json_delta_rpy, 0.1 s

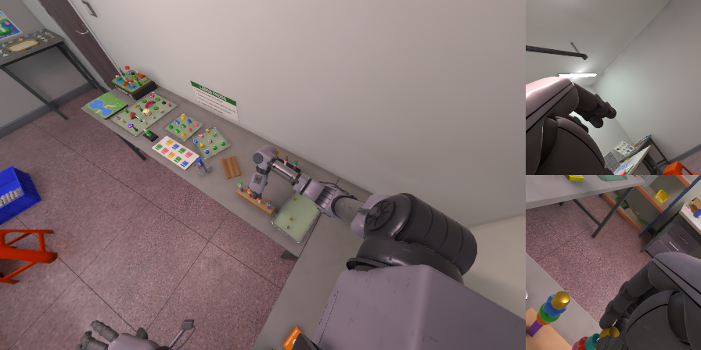R 405 -347 174, 3 1 -100, -17 98 1, 7, tips 15 37 124, 21 58 125, 5 60 125, -12 43 56, -28 40 51. L 443 257 383, 75 26 -61, -59 -17 -79, 96, tips 15 12 123, 26 -105 124, 5 -106 125, -16 -106 122, -40 -102 103. Base. Camera 197 -56 983, 28 -42 -87, -83 -55 0

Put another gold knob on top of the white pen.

{"right": {"position": {"x": -0.2, "y": 0.2, "z": -3.3}, "grip": 0.00}}
